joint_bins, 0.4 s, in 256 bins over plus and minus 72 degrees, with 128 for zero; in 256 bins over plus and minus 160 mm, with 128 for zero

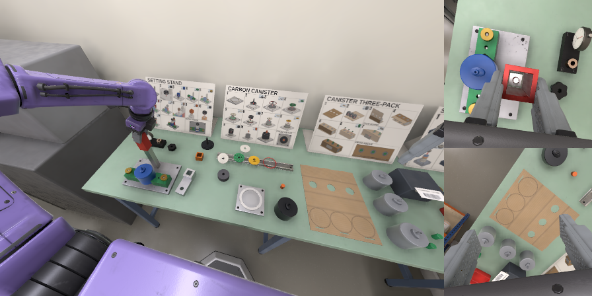R joints 170 68 49 111 64 152 -162, 352 -329 417, 0 0 -100, 64 77 0, 94. L joints 164 38 5 110 -44 -86 -35, 455 435 233, -1 42 -91, 100 3 0, 36. Torso joints 815. Base. Camera 126 19 647, 63 16 -76, 24 -97 0

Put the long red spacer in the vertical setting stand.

128 128 128 128 128 128 128 255 117 131 128 130 115 138 134 70 129 128 128 128
